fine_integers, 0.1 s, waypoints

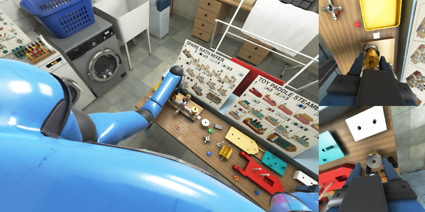R 302 -690 67, 0 1 -100, -43 -90 0, 64. L 584 133 104, 0 0 -100, 81 -58 0, 48. Base. Camera 90 25 868, 44 18 -88, 39 -92 0
30192,-69000,6721,-30579,6942,70,6353,58435,13290,10399,27918,14383,55,4840,0,0,0

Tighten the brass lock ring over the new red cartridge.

30102,-68994,6783,-30579,6941,69,6353,58433,13375,10413,21416,22996,53,4840,-12,0,0
